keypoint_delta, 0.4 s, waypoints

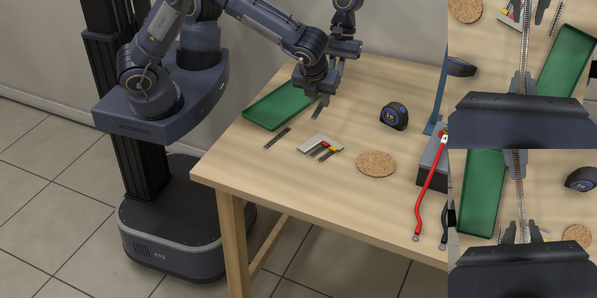R 185 825 1148, 17 93 33, 89 0 -46, 28. L 239 836 1251, -18 93 -33, -89 -1 46, 10. Camera 1714, -5 65 76, 100 8 0

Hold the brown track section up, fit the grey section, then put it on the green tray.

R465436449501501499501501499 L489504511509500496492500505
